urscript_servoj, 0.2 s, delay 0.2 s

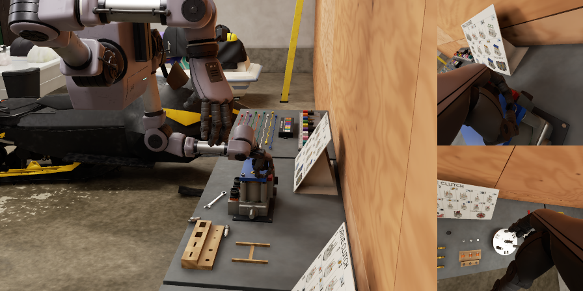R joints 1 118 97 -71 82 -137, 377 -456 1452, -40 23 -89, 71 -54 -46, 96, tips 15 -12 123, 26 105 124, 5 106 125, -16 106 122, -40 102 103. L joints -1 2 89 -31 -70 65, 439 372 973, 0 0 -100, -53 -85 0, 1, tips 15 -34 108, 22 -56 110, 5 -43 69, -11 -40 61, -27 -38 55. Torso joints 698. Base. Camera 575 -1444 1753, -16 93 -33, 99 16 -2
servoj([0.0120, 2.0640, 1.6960, -1.2310, 1.4313, -2.3973]) # right
rq_move(0) # right
set_thumb([0.015, -0.012, 0.123]) # right
set_index([0.026, 0.105, 0.124]) # right
set_middle([0.005, 0.106, 0.125]) # right
set_ring([-0.016, 0.106, 0.122]) # right
set_little([-0.040, 0.102, 0.103]) # right
servoj([-0.0231, 0.0402, 1.5560, -0.5412, -1.2169, 1.1340]) # left
rq_move(253) # left
set_thumb([0.015, -0.034, 0.108]) # left
set_index([0.022, -0.056, 0.110]) # left
set_middle([0.005, -0.043, 0.069]) # left
set_ring([-0.011, -0.040, 0.061]) # left
set_little([-0.027, -0.038, 0.055]) # left
set_torso([0.698])
set_base([0.000, 0.000, 0.0000])

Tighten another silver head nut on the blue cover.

servoj([-0.1064, 0.1475, 1.6651, -0.2332, -1.0210, 0.6683]) # left
rq_move(255) # left
set_thumb([0.019, -0.056, 0.095]) # left
set_index([0.020, -0.035, 0.094]) # left
set_middle([0.005, -0.043, 0.065]) # left
set_ring([-0.011, -0.040, 0.058]) # left
set_little([-0.027, -0.038, 0.053]) # left
set_base([0.000, 0.000, -0.0001])
